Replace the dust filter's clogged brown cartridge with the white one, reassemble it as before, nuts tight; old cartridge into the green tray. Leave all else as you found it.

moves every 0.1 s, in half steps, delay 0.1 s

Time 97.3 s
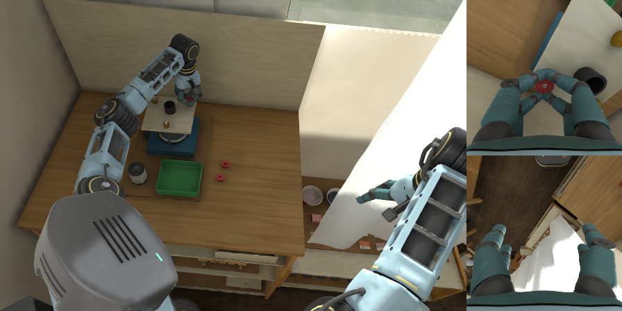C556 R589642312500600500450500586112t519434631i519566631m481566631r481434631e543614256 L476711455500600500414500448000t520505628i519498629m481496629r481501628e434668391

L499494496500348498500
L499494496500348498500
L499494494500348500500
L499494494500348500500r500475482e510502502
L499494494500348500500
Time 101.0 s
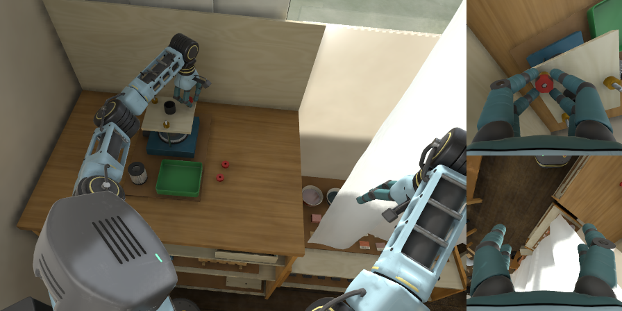C556 R589642312500600500450500586112t519434631i519566631m481566631r481434631e543614256 L476710455500600500450500414017t518516631i519483631m481484631r481517631e434668391

L499498496500650500500
L499498496500650500500
L499498496500650500500
L499498496500650500500
L499498496500650500500
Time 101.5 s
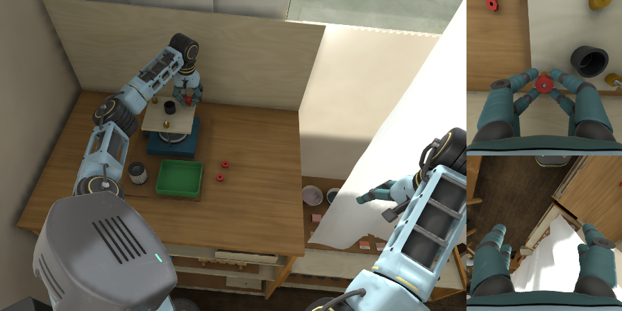C556 R589642312500600500450500586112t519434631i519566631m481566631r481434631e543614256 L476710455500600500401500517017t518516631i519483631m481484631r481517631e434667391

L499498496500650500500
L499498496500650500500
L499498496502650500500
L499498496502650500500
L499498496502642500500e500492502
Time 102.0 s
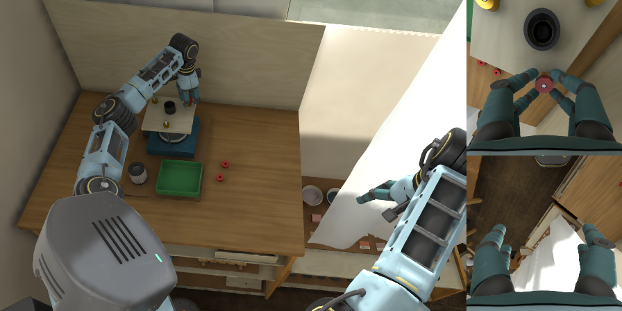C556 R589642312500600500450500586112t519434631i519566631m481566631r481434631e543614256 L476710455500600500470501595017t518516631i519483631m481484631r481517631e434666392

L499496496500600500500
L499496496500554500500
hold
hold
hold
